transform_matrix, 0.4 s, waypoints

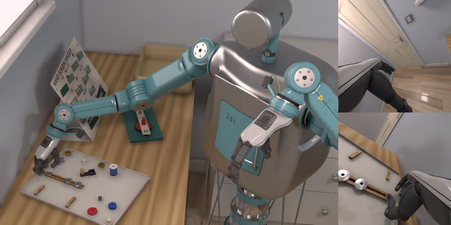R 554 -507 24, 0 0 -100, 99 16 0, 16, tips 17 25 106, 17 69 108, 6 44 74. L 426 266 504, 0 0 -100, -100 0 0, 96, tips 15 12 123, 21 -106 124, 4 -106 125. Base. Camera 1133 766 1188, -56 -62 -55, -76 65 5
right matrix: -0.158 0.987 -0.002 0.554 0.987 0.158 0.002 -0.507 0.003 -0.002 -1.000 0.024; gripper: 0.016; thumb: 0.017 0.025 0.106; index: 0.017 0.069 0.108; middle: 0.006 0.044 0.074
left matrix: 0.000 -1.000 -0.001 0.426 -1.000 0.000 -0.001 0.266 0.001 0.001 -1.000 0.504; gripper: 0.096; thumb: 0.015 0.012 0.123; index: 0.021 -0.106 0.124; middle: 0.004 -0.106 0.125
base: 0.000 0.000 0.000

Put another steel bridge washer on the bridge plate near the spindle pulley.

right matrix: -0.159 0.987 -0.001 0.553 0.987 0.159 0.002 -0.503 0.002 -0.001 -1.000 0.008
left matrix: 0.001 -1.000 -0.001 0.426 -1.000 -0.001 0.000 0.266 0.000 0.001 -1.000 0.503
base: 0.000 0.000 0.001
